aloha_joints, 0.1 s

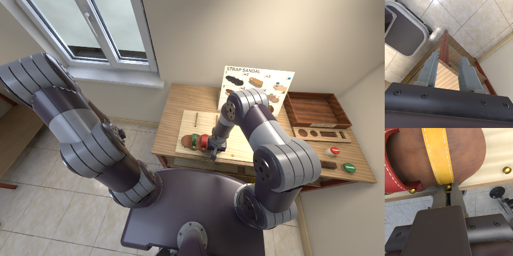R joints -23 24 57 92 0 8 23, 329 -74 52, -2 -1 -100, 1 -100 1, 11. L joints 48 20 25 123 0 13 -105, 253 402 165, 1 1 -100, 84 54 1, 38. Torso joints 782. Base. Camera 9 11 842, 50 7 -86, 14 -99 0
[0.834, 0.341, 0.430, 2.141, -0.001, 0.220, -1.832, 0.41, -0.402, 0.421, 0.997, 1.600, -0.007, 0.139, 0.403, 0.12, 0.782, 0.000, 0.000, 0.000]

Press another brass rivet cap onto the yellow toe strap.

[0.834, 0.342, 0.430, 2.141, 0.000, 0.219, -1.832, 0.41, -0.402, 0.417, 0.999, 1.604, -0.005, 0.135, 0.401, 0.00, 0.782, 0.000, 0.000, 0.000]
